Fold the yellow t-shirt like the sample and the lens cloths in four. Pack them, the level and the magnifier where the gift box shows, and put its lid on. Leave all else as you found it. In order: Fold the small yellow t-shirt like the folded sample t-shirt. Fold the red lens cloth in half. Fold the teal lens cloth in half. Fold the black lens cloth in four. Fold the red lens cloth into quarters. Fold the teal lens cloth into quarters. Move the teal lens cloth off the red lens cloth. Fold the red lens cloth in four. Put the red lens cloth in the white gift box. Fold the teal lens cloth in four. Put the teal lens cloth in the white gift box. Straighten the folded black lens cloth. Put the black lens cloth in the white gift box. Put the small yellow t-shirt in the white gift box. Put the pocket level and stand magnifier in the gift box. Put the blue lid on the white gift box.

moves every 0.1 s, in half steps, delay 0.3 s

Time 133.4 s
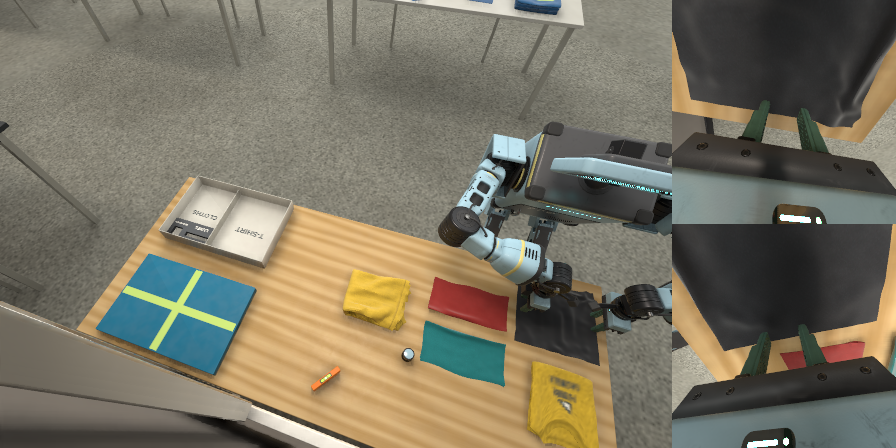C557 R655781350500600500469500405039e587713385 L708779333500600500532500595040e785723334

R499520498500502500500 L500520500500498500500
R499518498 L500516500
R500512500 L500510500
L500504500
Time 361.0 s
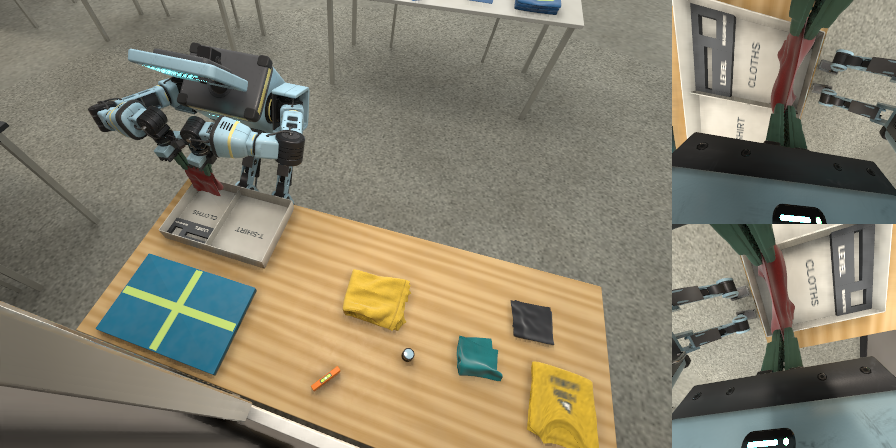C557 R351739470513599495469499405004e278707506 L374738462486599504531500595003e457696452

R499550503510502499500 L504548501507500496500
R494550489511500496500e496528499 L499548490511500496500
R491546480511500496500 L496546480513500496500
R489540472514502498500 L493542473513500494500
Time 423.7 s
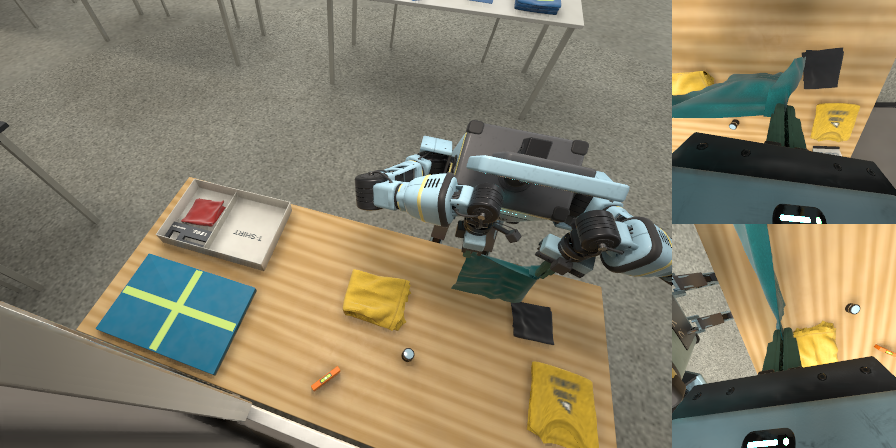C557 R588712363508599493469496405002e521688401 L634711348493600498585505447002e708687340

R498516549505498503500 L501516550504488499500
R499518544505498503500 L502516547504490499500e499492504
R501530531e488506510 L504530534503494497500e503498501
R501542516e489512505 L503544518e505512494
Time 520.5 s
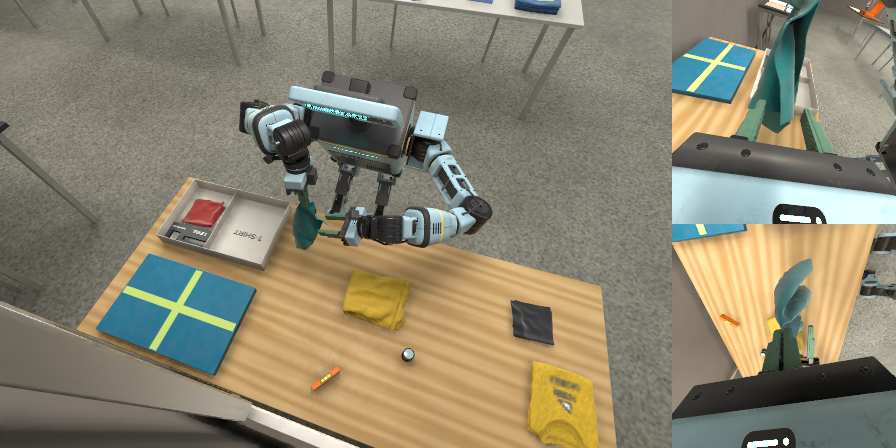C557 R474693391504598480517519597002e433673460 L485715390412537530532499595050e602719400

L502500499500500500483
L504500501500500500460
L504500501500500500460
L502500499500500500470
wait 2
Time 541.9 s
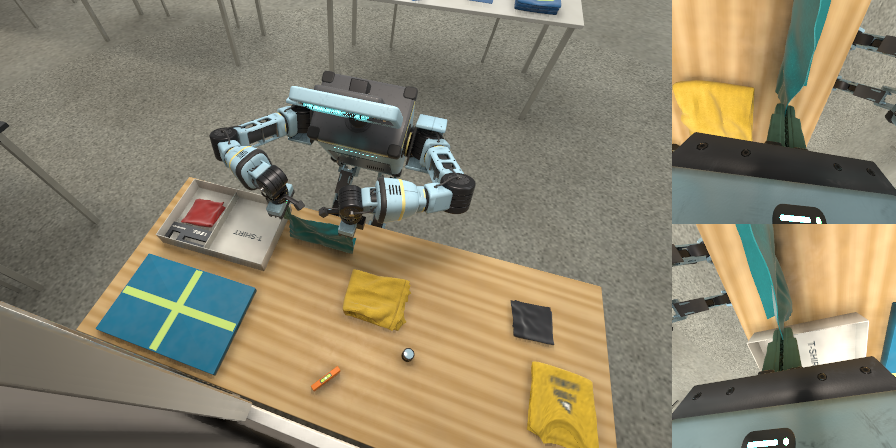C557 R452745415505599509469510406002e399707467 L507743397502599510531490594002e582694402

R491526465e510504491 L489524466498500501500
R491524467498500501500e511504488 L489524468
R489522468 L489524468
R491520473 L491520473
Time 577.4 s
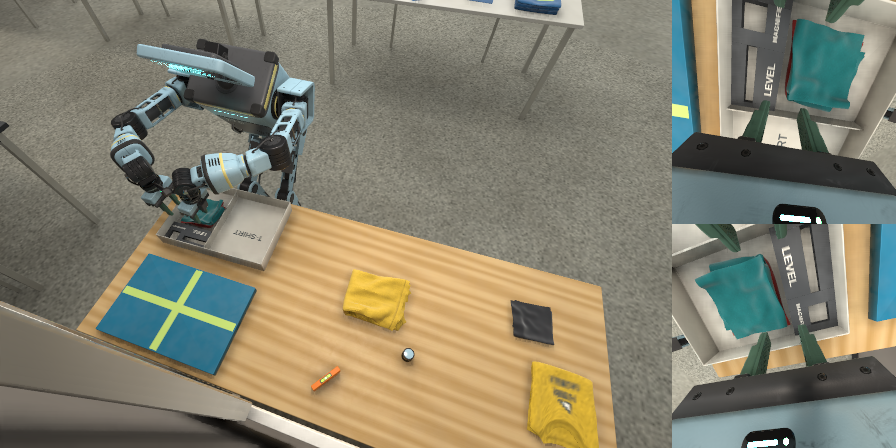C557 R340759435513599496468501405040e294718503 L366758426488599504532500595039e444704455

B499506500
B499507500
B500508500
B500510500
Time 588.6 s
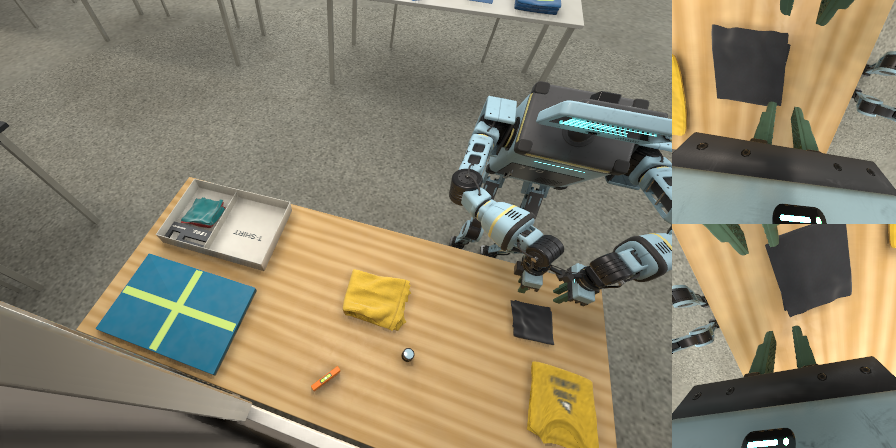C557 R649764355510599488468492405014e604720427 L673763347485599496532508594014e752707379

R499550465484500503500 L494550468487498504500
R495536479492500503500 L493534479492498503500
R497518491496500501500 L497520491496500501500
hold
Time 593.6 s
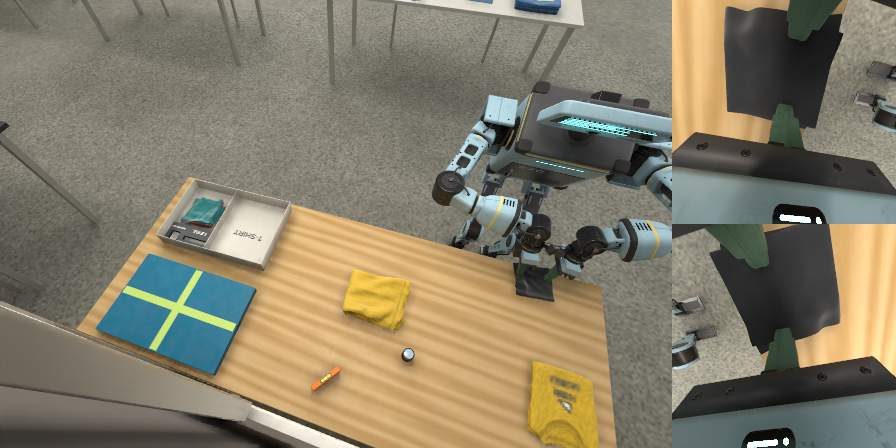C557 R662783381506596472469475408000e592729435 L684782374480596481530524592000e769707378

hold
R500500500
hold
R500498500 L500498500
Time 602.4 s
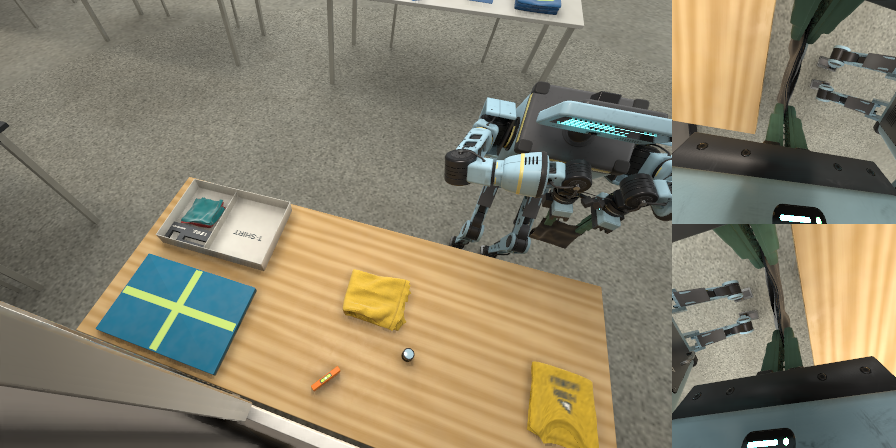C557 R670734403513599495469499405004e595703435 L691733395486599504531500595004e775688385

hold
hold
hold
hold
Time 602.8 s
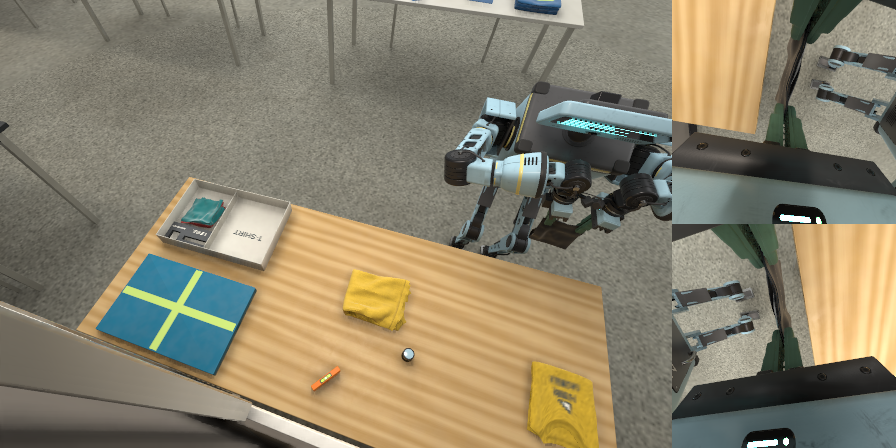C557 R670734403513599496469500405004e595703436 L691733395486599504531500595004e775688385

hold
hold
hold
hold
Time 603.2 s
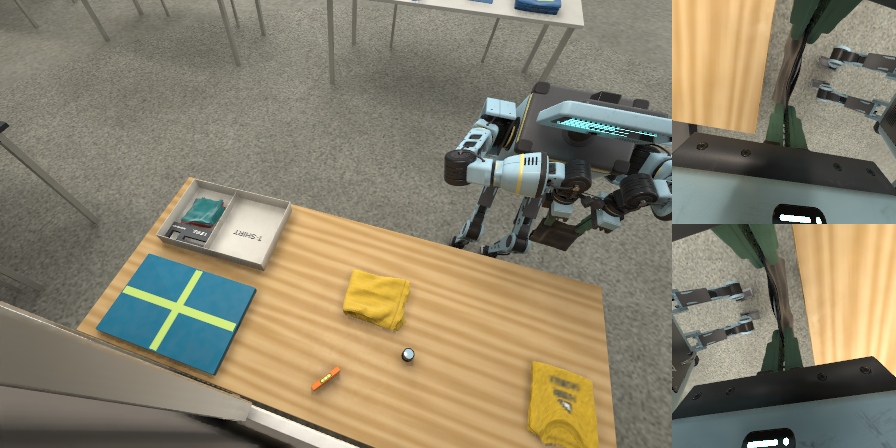C557 R670734403513599496469500405004e595703436 L691733395486599504531500595004e775688385

hold
hold
hold
hold
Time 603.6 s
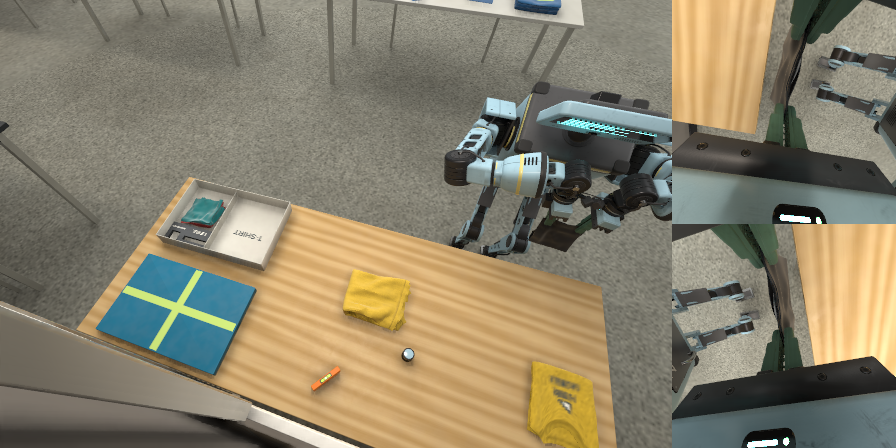C557 R670734403513599496469500405004e595703436 L691733395486599504531500595004e775688385

hold
hold
hold
hold
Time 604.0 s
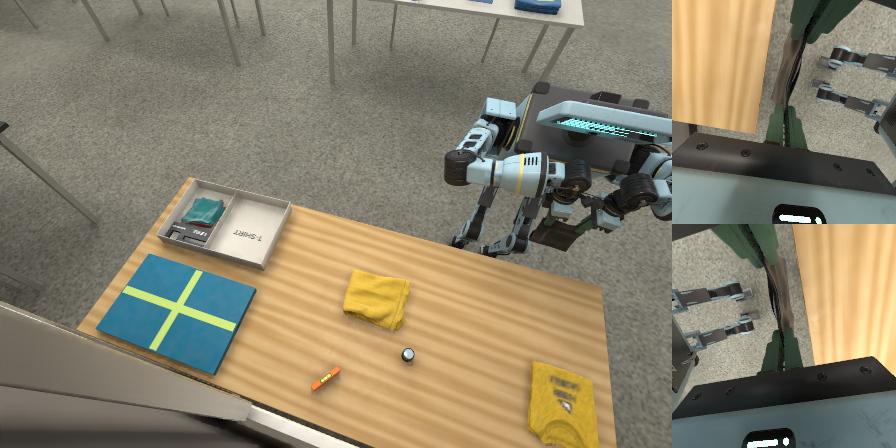C557 R670734403513599496469500405004e595703436 L691733395486599504531500595004e775688385

B500499500
B500497500
B500496500
B501495500
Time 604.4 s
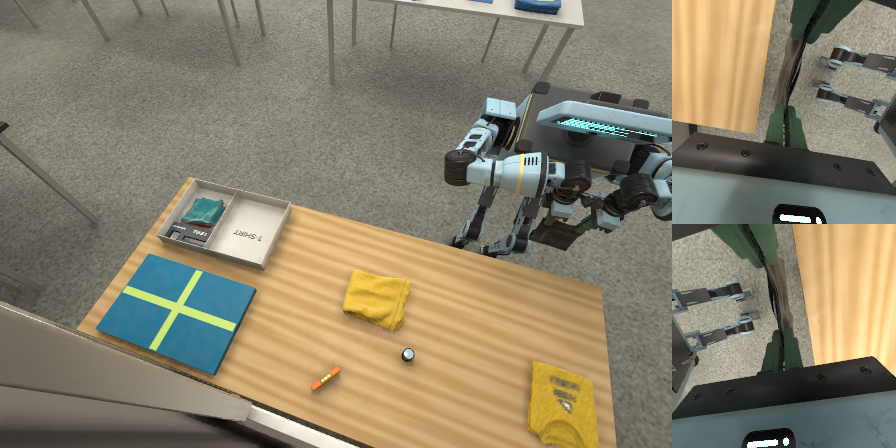C557 R670734403513599496469500405004e595703436 L691733395486599504531500595004e775688385

B501493500
B501492500
B501491500
B501490500
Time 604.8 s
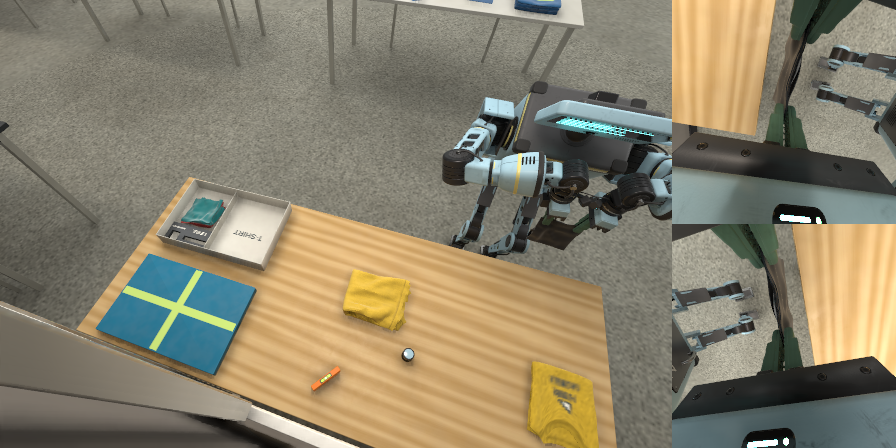C557 R667734403513599496469500405004e593703436 L689733396486599504531500595004e773688386

B500489500
B500489500
B501487500
B502486501
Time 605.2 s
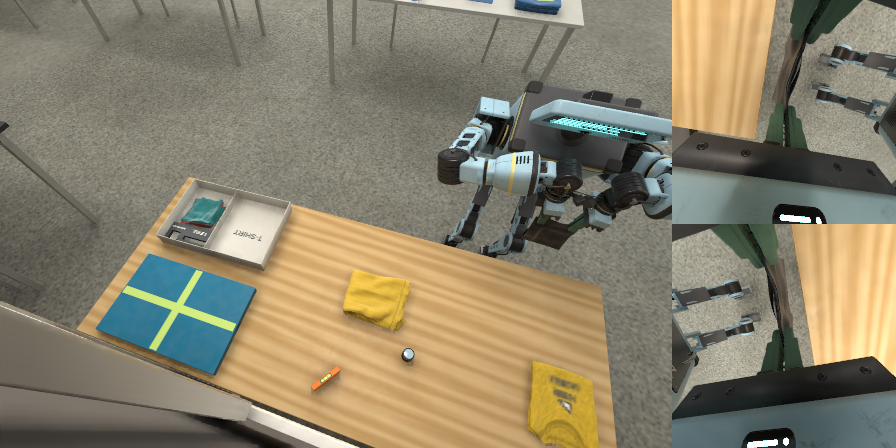C557 R664734404513599496469500405004e590703437 L685733397486599504531500595004e770688387

B502485501
B501484500
B501482500
B501481500
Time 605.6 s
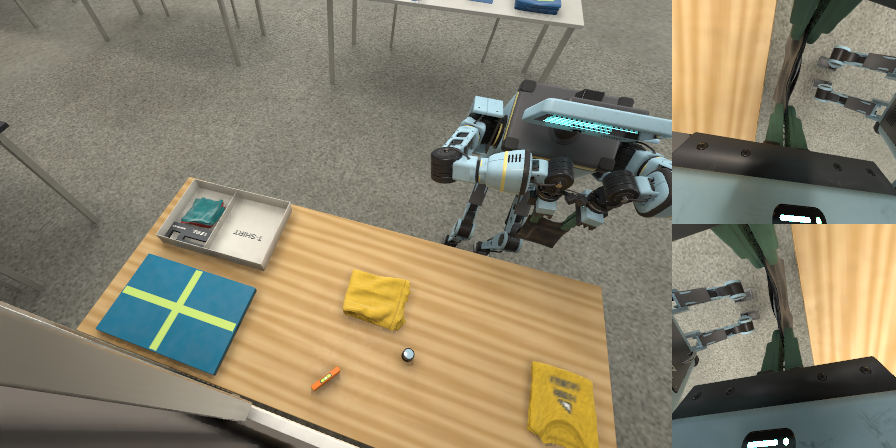C557 R657734406513599496469500405004e583703438 L679733398486599504531500595004e763688389

B502481500
B502480500
B502478500
B502477500
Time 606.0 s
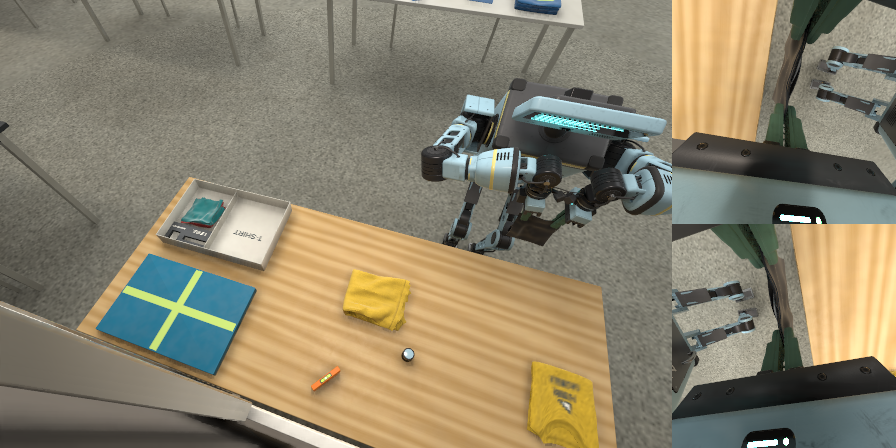C557 R650734408513599496469500405004e577703440 L672733400486599504531500595004e757688390

B502477501
B502476501
B502475500
B502474500
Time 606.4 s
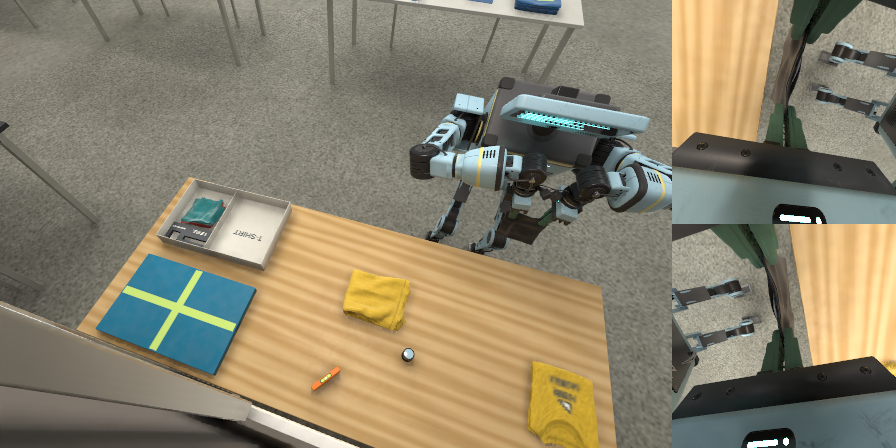C557 R641734410513599496469500405004e568703442 L662733403486599504531500595004e748688392

B502473500
B502472500
B502471500
B503470501
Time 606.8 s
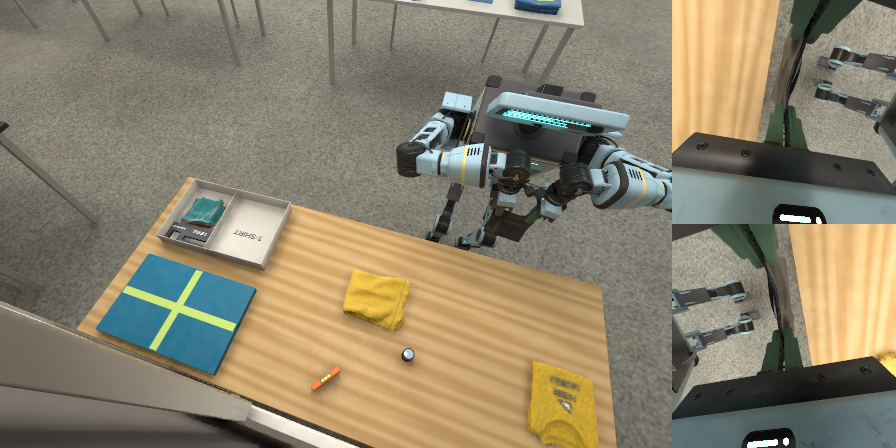C557 R630734413513599496469500405004e557703445 L652733405486599504531500595004e737688395

B503469501
B503468500
B503468500
B503467500
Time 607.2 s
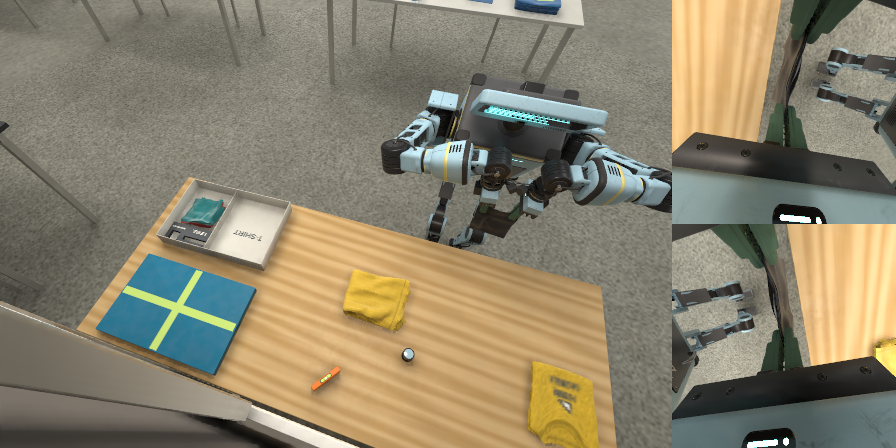C557 R616734416513599496469500405004e542703449 L638733409486599504531500595004e722688399

B502467501
B502466501
B503466500
B503465500
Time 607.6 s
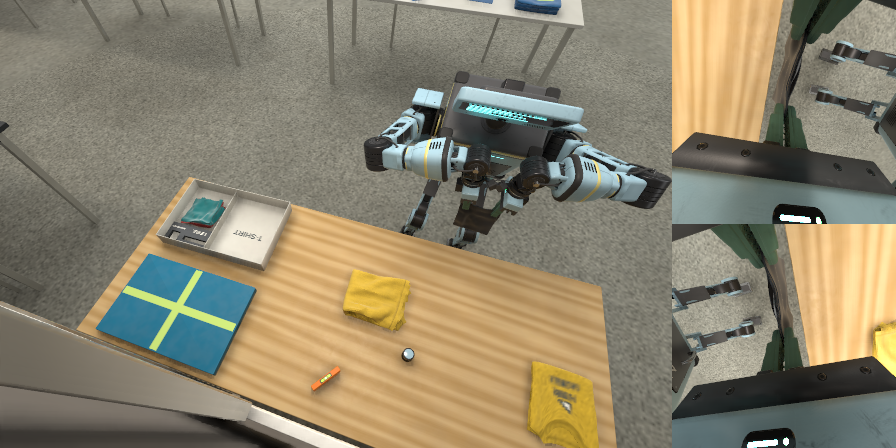C557 R604734419513599496469500405004e531703451 L626733412486599504531500595004e711688402

B503464500
B503463501
B503463501
B503463500
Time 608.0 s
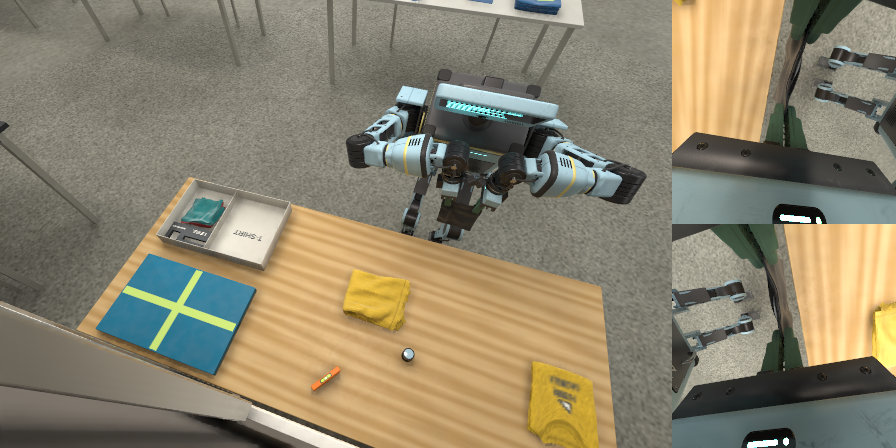C557 R589734423513599496469500405004e516703455 L611733416486599504530500595004e697688406

B503462500
B503462501
B504461501
B504461500
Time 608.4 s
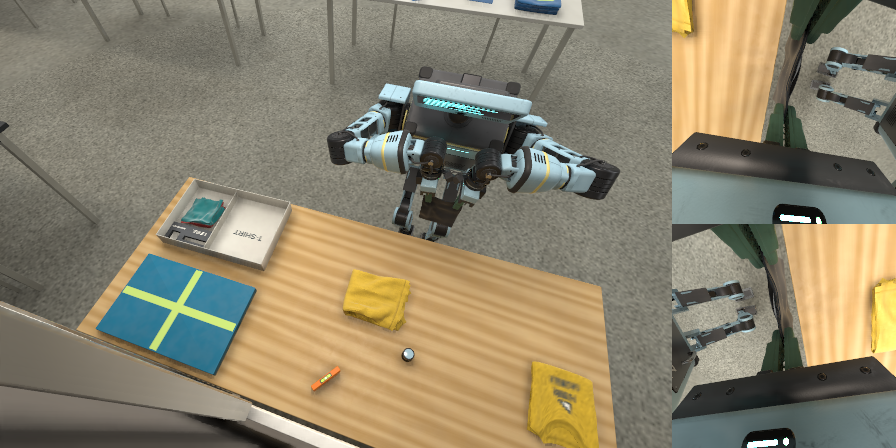C557 R573734427513599496469500405004e501703459 L595733420486599504530500595004e681688410

B503461500
B503460500
B503459501
B503459501
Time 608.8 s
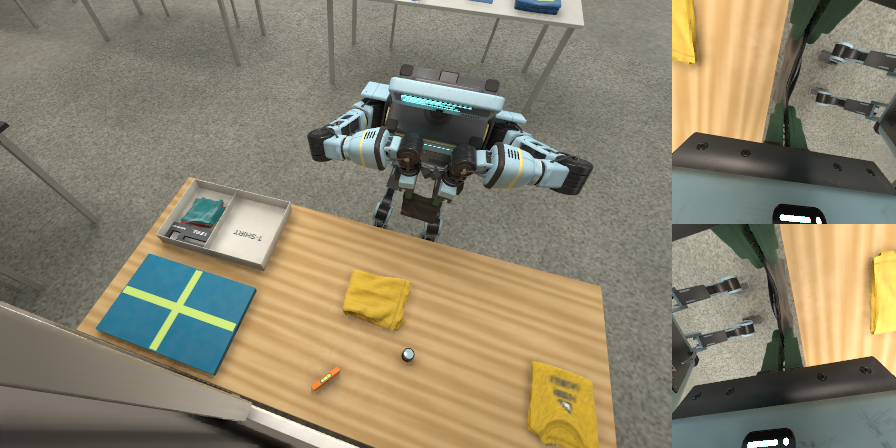C557 R557734431513599496470500405004e484703463 L578733424486599504530500595004e665688414

B503459500
B504460500
B504460501
B504459501
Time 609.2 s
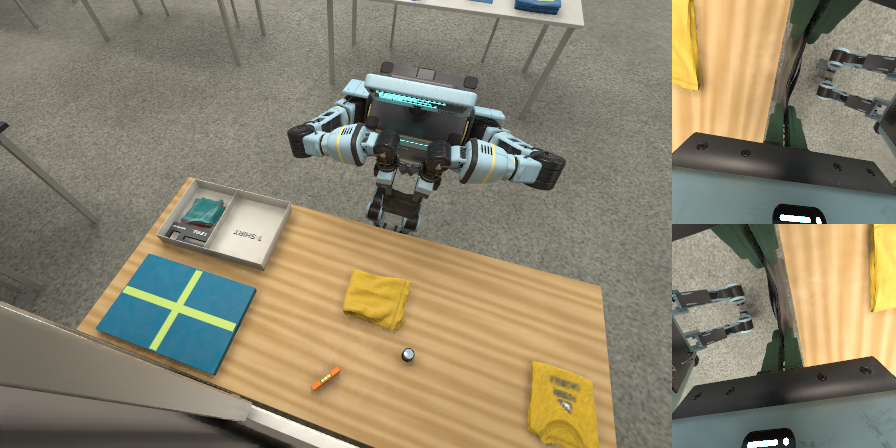C557 R540734435513599496470500405004e467703467 L561733428486599504530500595004e647688419

B503458500
B503458500
B503459501
B504460501
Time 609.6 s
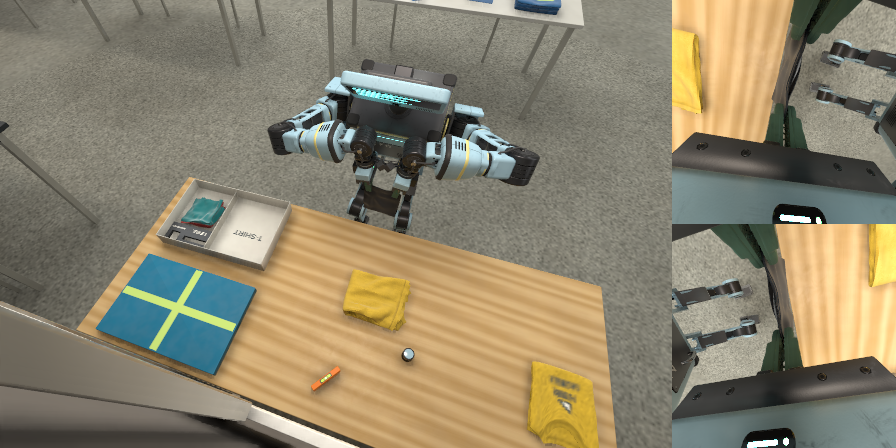C557 R520734440513599496470500405004e445703472 L542733433486599504530500595004e626688424

B504459500
B503458500
B503459500
B503459501
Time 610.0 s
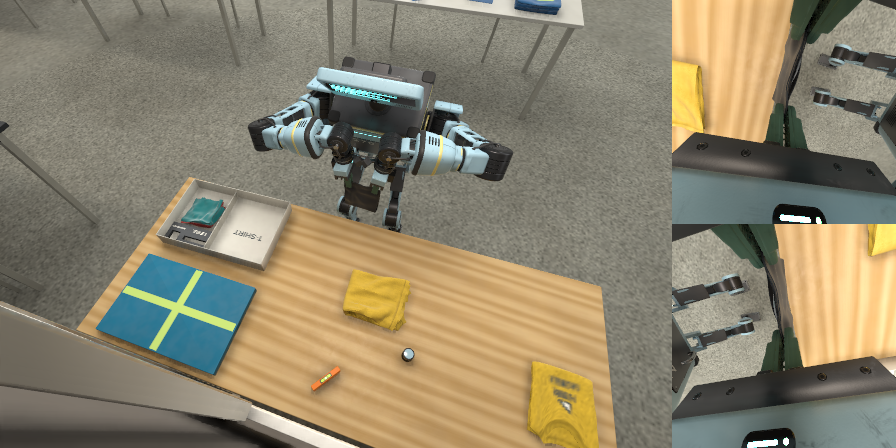C557 R505734444513599496470500405004e432703475 L527733437486599504530500595004e613688427

B504459501
B504460501
B503460500
B503460500
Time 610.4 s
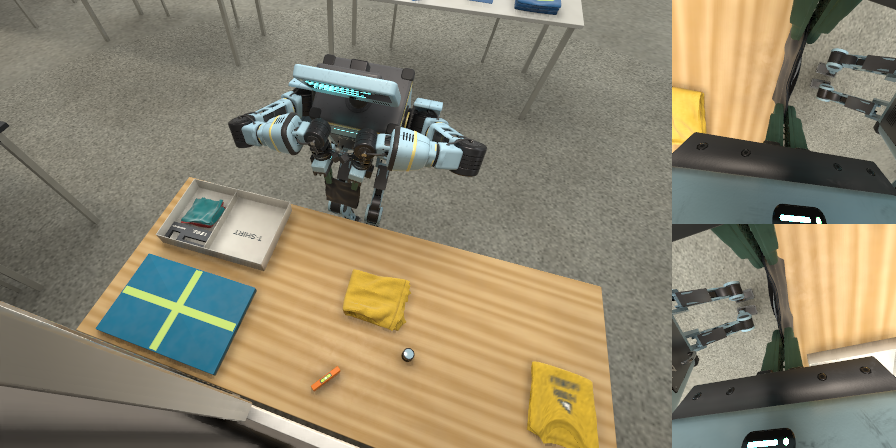C557 R485734449513599496470500405004e410703480 L507733442486599504530500596004e591688433

B503460500
B503461501
B503461501
B503462500
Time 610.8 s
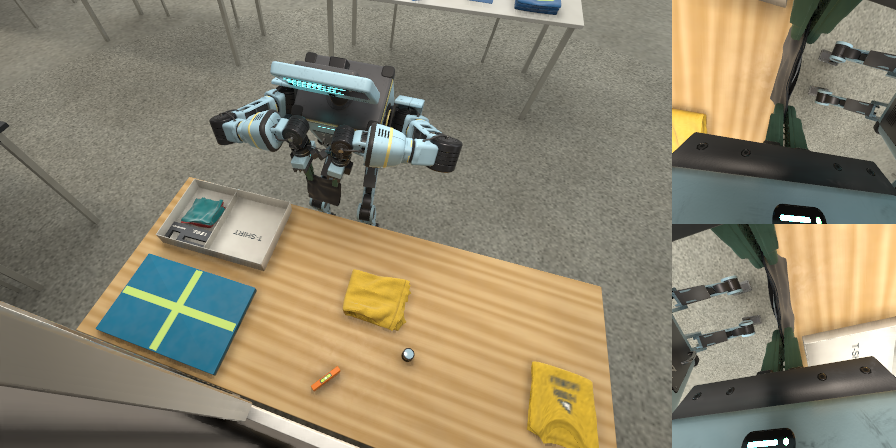C557 R470734452513599496470500405004e397703483 L492733445486599504530500596004e578688436

B503462500
B504462500
B504463501
B503463501
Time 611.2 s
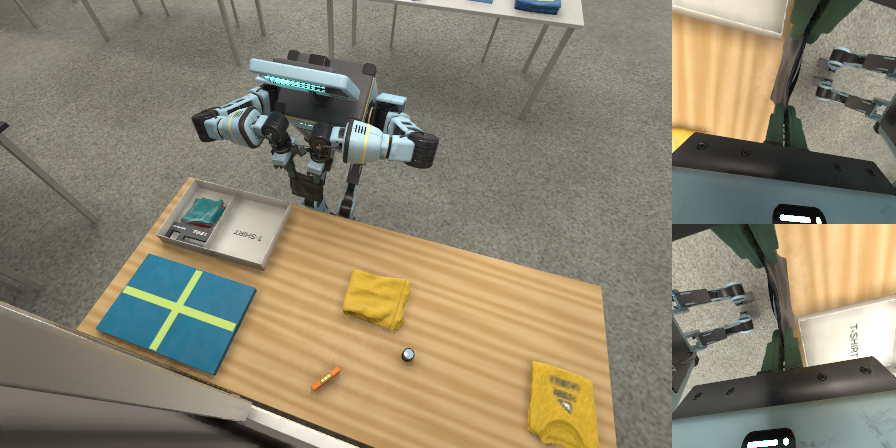C557 R451734457513599496470500405004e376703488 L473733450486599504529500596004e557688441

B503464500
B503465500
B503466500
B502466501
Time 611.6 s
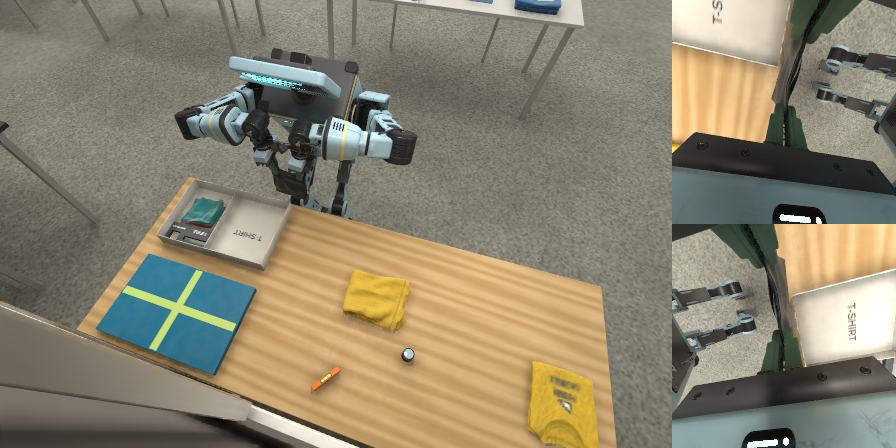C557 R437734460513599496471500404004e364703491 L459733453486599504529500596004e545688444

B502466501
B503467500
B503468500
B503469500
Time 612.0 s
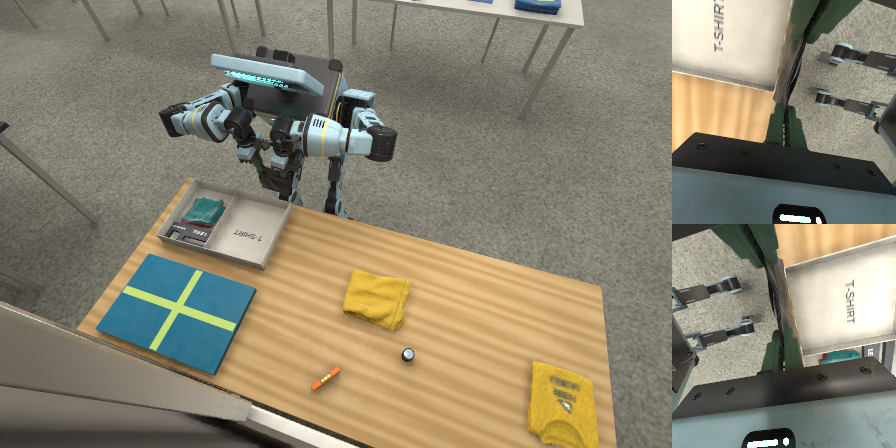C557 R423734463513599496471500404004e349703494 L444733456486599504529500596004e530688448

B503469501
B502470501
B502471500
B502472500
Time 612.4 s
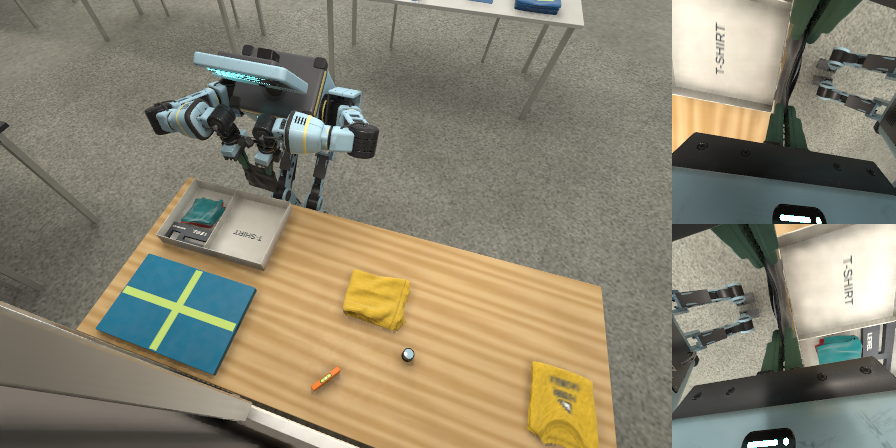C557 R407734467513599496471500404004e332703498 L429733460486599504529500596004e513688452

B502473500
B502473500
B503474500
B502475501
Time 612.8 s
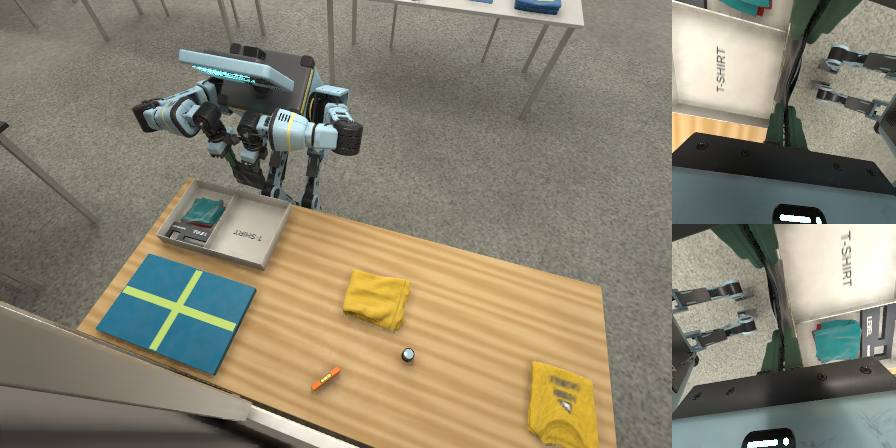C557 R397734469513599496471500404004e323703500 L418733463486599504529500596004e504688454

B502477501
B502478500
B502478500
B502479500
